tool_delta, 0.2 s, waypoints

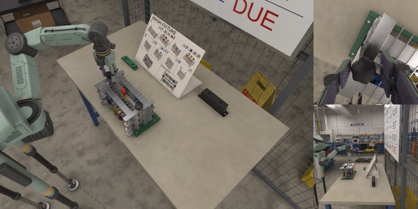R -239 779 743, -1 100 1, 92 1 -39, 48. Base. Camera 958, 0 81 58, 100 0 0

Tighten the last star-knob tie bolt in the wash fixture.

R500500500499500442500 B500500500
